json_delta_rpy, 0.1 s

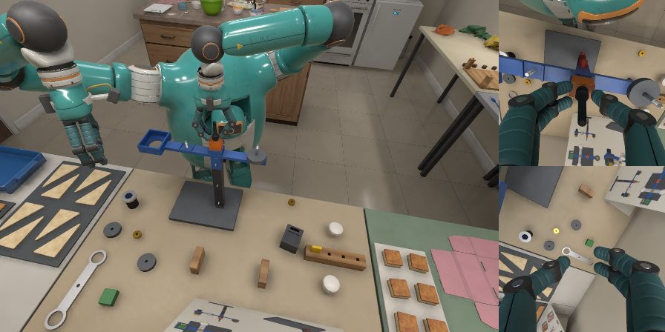R 335 -351 429, 21 0 -98, 98 0 21, 30, tips 0 -24 145, 12 23 146, -12 23 147. L 270 -82 365, 0 0 -100, 39 92 0, 23, tips 0 21 146, 12 -20 146, -12 -20 147. Base. Camera 796 -199 805, -63 27 -73, 35 93 4

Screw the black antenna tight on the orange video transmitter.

{"left": {"position": {"x": 0.0, "y": 0.3, "z": -0.3}, "rotation": {"roll": 0.0, "pitch": -0.1, "yaw": 11.9}}}
